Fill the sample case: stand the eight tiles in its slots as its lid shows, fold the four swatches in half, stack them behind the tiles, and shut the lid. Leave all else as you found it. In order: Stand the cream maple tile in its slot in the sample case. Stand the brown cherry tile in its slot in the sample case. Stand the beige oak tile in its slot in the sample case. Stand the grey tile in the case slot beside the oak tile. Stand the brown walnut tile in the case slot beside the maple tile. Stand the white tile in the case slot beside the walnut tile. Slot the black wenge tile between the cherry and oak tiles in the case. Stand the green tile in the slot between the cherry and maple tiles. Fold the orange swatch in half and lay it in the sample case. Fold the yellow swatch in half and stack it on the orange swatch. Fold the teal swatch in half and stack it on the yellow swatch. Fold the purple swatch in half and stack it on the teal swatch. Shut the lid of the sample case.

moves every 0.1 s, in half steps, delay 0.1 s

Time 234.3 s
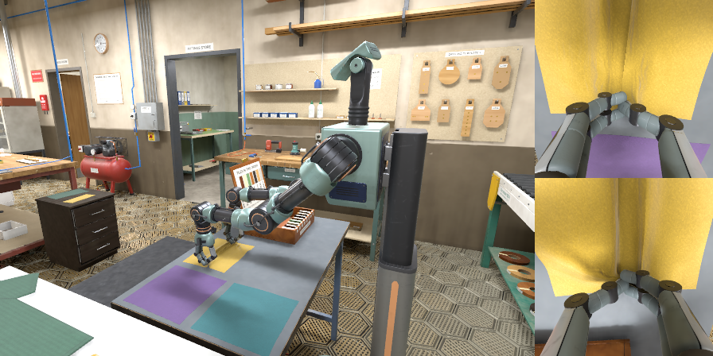C514 R459662579495600494409497542000t500498640i512503642m488506643e538590561 L436662531501600508590502457000t500501639i512496643m488496642e501591483

Rt500503500i500499501m500494499 Lt500512507i500492504m500489506
Rt500500501i500501502m500497500 Lt500512506m500487506
Rt500497502i500502501m500500501 Lm500485506
Rt500496503i500502502m500501502 Lt500509504i500495502m500485506
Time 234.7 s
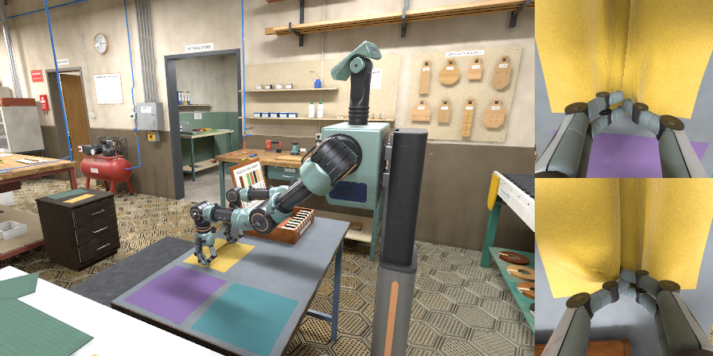C514 R459662579494600494409497542000t500498641i512504644m488504643e538590561 L436662531501600508591502458000t500507643i512490646m488494644e501591483

Rt500495503i500503502m500502502 Lt500509503i500496501m500484505
Rt500495503m500503502 Lt500509503m500484505
Lt500510504i500497501m500484505
Rt500496502m500503502 Li500499500m500484505
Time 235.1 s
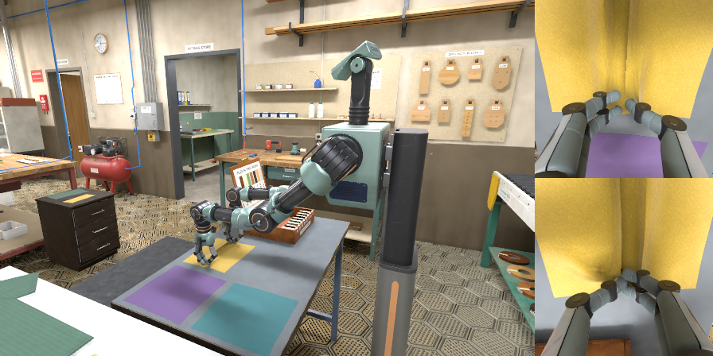C514 R459662579494600495409497542000t500495643i512506645m488504644e538590561 L436661531501600508591502458005t500511644i512487647m488490645e501591483

Ri500502501m500504502 Lt500514503i500496500m500479504
Rt500485504i500512503m500514504 Lt500524503i500488500m500469503
Rt500467505i500531503m500529505 Lt500536500i500480500m500459500
Rt500454503i500542502m500545503 Lt500544497i500475500m500453497
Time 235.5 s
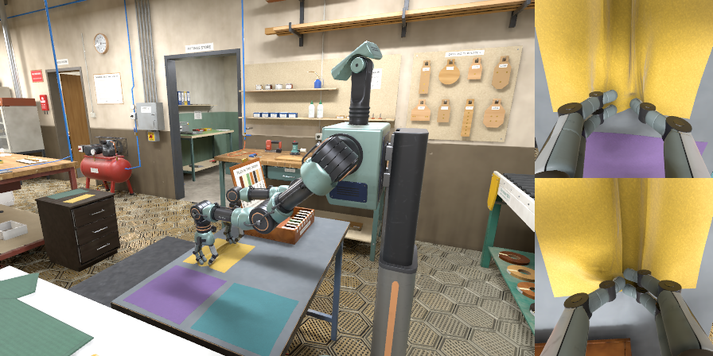C514 R459661579494600495409497542009t500487645i512515647m488511646e538590562 L436661531501600508591503458034t500525646i512477647m488473647e501591483

Rt500458500i500537499m500541501 Lt500549493i500473500m500449491
Rt500461497i500528497m500540497 Lt500547493i500477500m500448489
Rt500466496i500513498m500533495 Lt500532495i500481499m500455488
Rt500473495i500504499m500510498 Lt500497502i500480499m500495499
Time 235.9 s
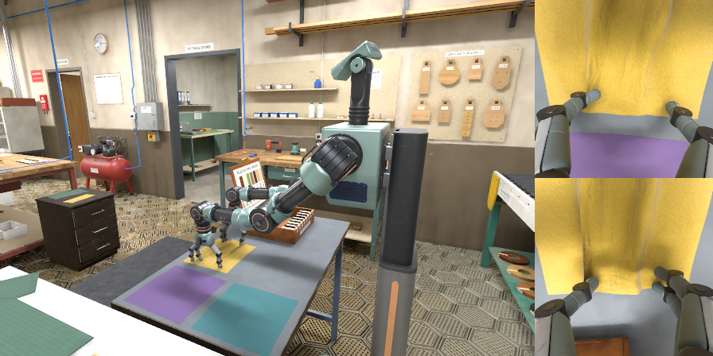C514 R459661579495600494409498542093t500446645i512554647m488558646e538589562 L437662531501600508590503457118t500574639i512458647m488420638e502592483

R505508497501500498500t500482496m500497500 Lt500482506i500480499m500521508
Rt500491498m500491502 Lt500481506i500481499m500526509
Rt500506503i500498501m500492502 Li500497500m500514506
Rt500514504m500494502 Lt500479503i500516500m500512503
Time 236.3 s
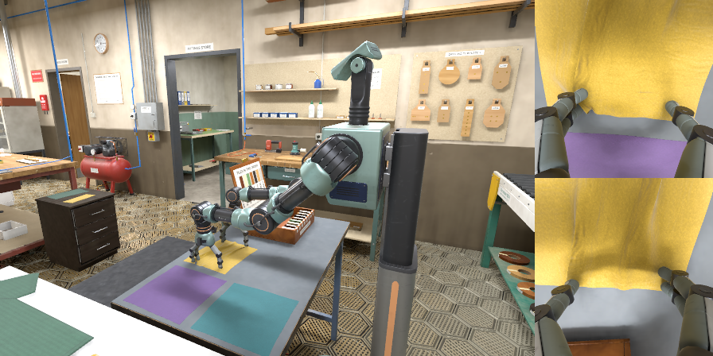C514 R459662579495600495409497542109t500431642i512554646m488559645e538589562 L437662531502600508590501457108t500565644i512442646m488438646e501591483

Rt500523504i500492501m500489502 Lt500469502i500527500m500517503
Rt500531502i500484500m500481502 Lt500461499i500529498m500524502
Rt500538499i500477499m500474501 Lm500522502
Rt500533498 Lt500478498m500515500
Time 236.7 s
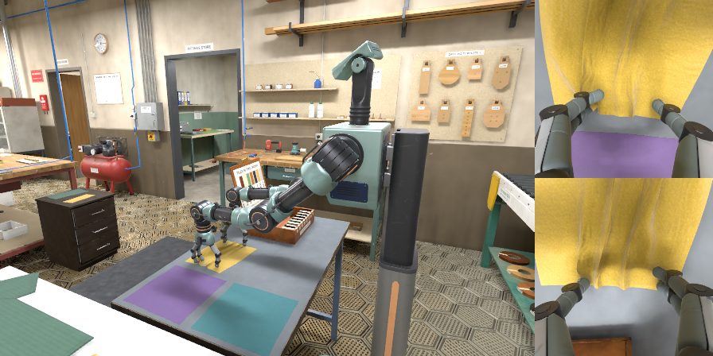C514 R460661579496600495409498542074t500453646i512540647m488548647e537589562 L437661531501600508590502457055t500534645i512472645m488452648e501591483

Rt500521498i500490499m500484499 Lt500496499i500502500m500508499
Rt500504500i500499500m500490499 Lt500526502i500473502m500491499
Rt500505499i500492499m500483498 Lt500528501i500472502m500488499
Rt500502500i500494499m500486499 Lt500532501m500486499
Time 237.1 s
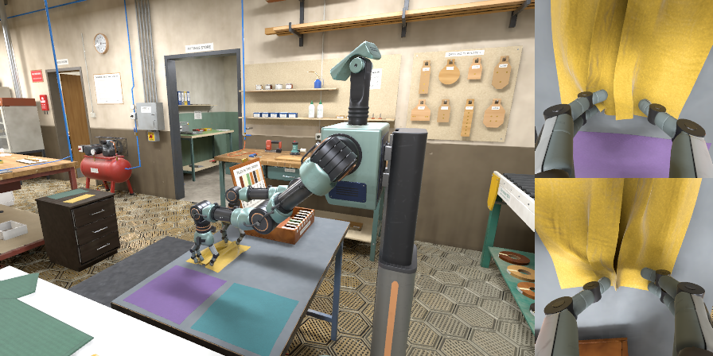C514 R458661580494600495409497542044t500474644i512530646m488540646e538589561 L435661532500600508590503457066t500536645i512456647m488450647e501591483

Rt500500501i500496500m500488500 Lt500529498m500495499
Rm500490500 Lt500525498m500501500
Rt500498501m500491500 Lt500520497
Rt500497501m500492500
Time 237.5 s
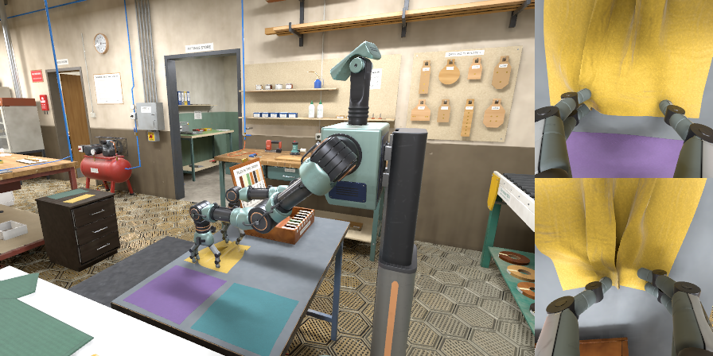C514 R458661580494600495409497542039t500475644i512526646m488537646e538590561 L436661531501600508590502457100t500563644i512447647m488444646e501591483

Lt500505499m500504501
Ri500501500 Lt500501500
Rt500496501m500493500 Lt500496501m500505501
R511506497 L505504497t500494502m500506501
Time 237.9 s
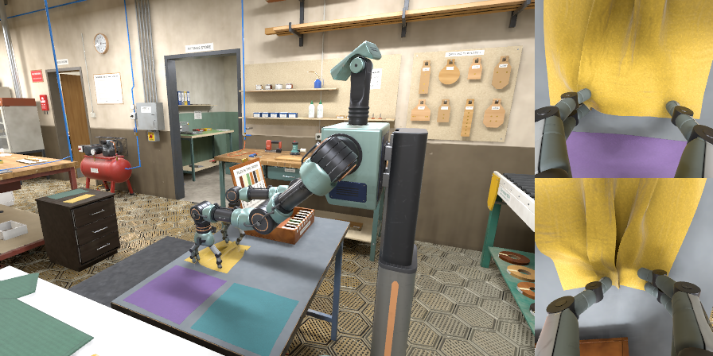C514 R459661580494600495409497542040t500475644i512527646m488537647e538589561 L436662531501600508590503457104t500567643i512447647m488444646e501591483

R509502497m500493500 L505498497t500492502
R509496497 L505492497t500490502i500499500m500508501
R508488496496500499500 L505486497t500489502
R505480497 L503478499t500492501m500502500
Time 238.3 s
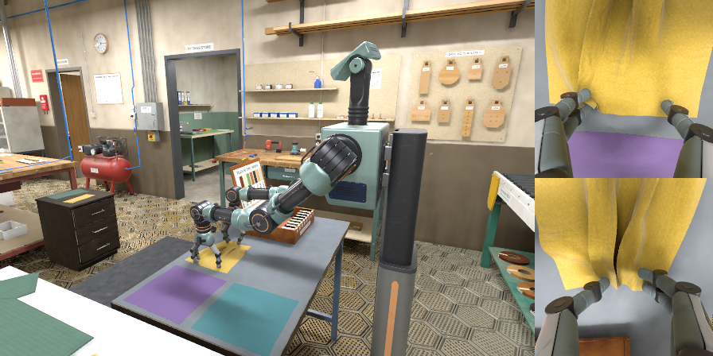C514 R459661579495600494409498542041t500471645i512527646m488531647e539590561 L436661531502600508590502457092t500558645i512447647m488450647e502592483

R504472499 L503472499t500496500m500498500
R505468497t500493501i500508501m500504500 L504468499t500499500m500497500
R506462495t500484501i500516501m500513500 L507464498i500501500
R508462496t500498500i500502500m500501500 L508462496t500495500i500507500m500507500
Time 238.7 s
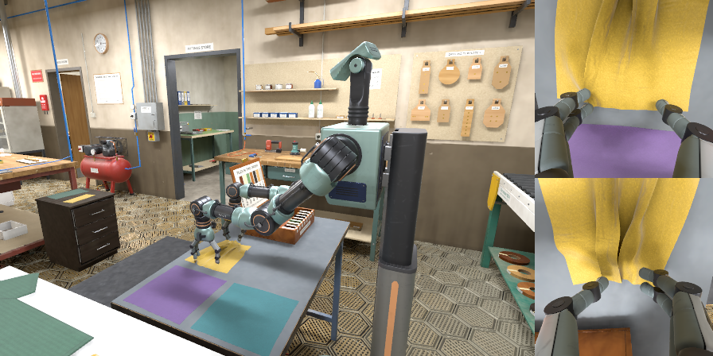C514 R460654579495600494409498542052t500465646i512534647m488534647e539591560 L437655531501600508590502457090t500554646i512447647m488448647e503593483

R509462497m500497500 L508462494503500499500t500488500i500512500m500511500
R509468497497500501500 L508466494t500488500i500512500m500511500
R508474496i500497500 L508474496i500512500m500511500
R507484498 L505484497t500495500i500512500m500512500
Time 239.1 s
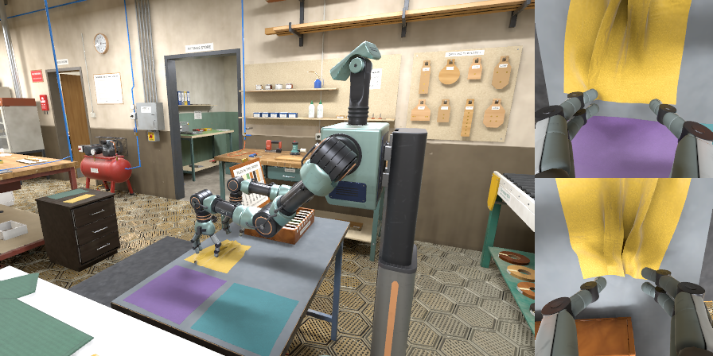C514 R461648579494600492409498542047t500467645i512531646m488532647e541593559 L438648530502600509590502457066t500543646i512459647m488460647e505594483

L504492499t500496500i500505500m500505500
Lt500492500i500505500m500505500
Lt500498500
Lt500491499i500509499m500509499
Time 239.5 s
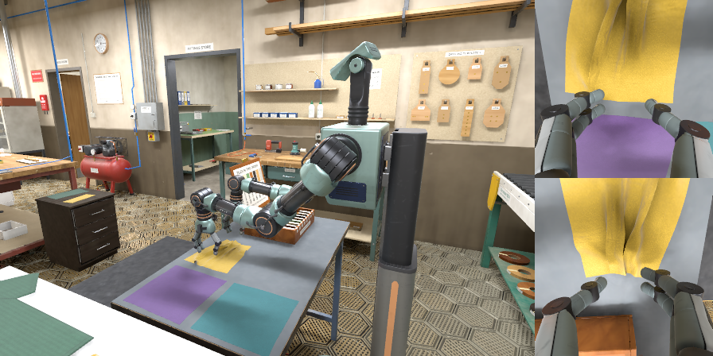C514 R461647578494600492409498542046t500468645i512531647m488531647e541593559 L438647530502600509590502457053t500536646i512466647m488467647e505594483

Lt500496500i500503500m500502500
Lt500490498i500506499m500507498
Lt500499500i500498500m500498500 B497500500
B486502500
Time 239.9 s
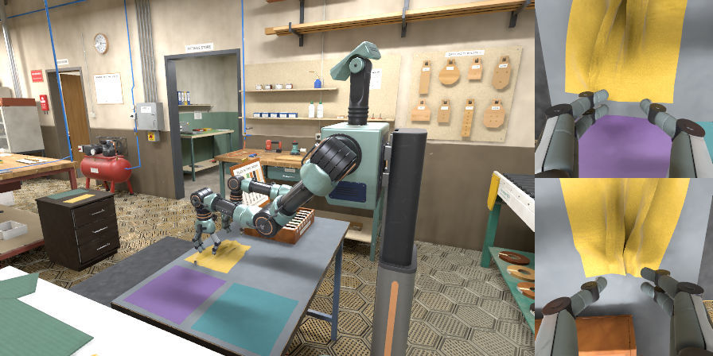C514 R461647578494600492409498542046t500468645i512531647m488531647e541593558 L438647530502600509590502457040t500529645i512472646m488473646e505594483

Lt500503501 B471504501
B460505501
B460504501
B470503501
